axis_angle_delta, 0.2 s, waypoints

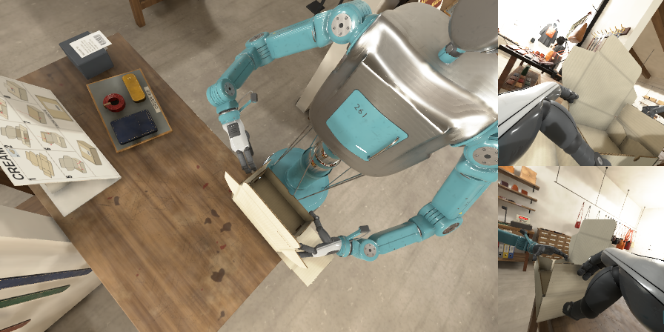R 438 -167 118, -10 62 -78, 66 63 41, 57, tips 15 11 124, 21 82 125, 4 83 125. L 463 88 70, 5 -98 -17, -99 -2 -17, 96, tips 18 22 117, 21 -115 120, 4 -116 120. Base. Camera 722 -53 822, -35 -14 -93, -71 68 16

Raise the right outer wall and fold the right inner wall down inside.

right position: 0.3 0.8 -0.2; rotation: -0.05 -0.82 0.57 3.6; gripper: 5.7; thumb: 0.0 0.0 0.0; index: -0.1 0.1 0.0; middle: 0.0 0.0 0.0
left position: 0.0 0.0 -0.3; rotation: -0.02 1.00 -0.05 0.8; thumb: 0.0 0.0 0.1; index: 0.0 -0.3 -0.3; middle: -0.3 0.3 0.1
base: 0.0 0.0 0.0
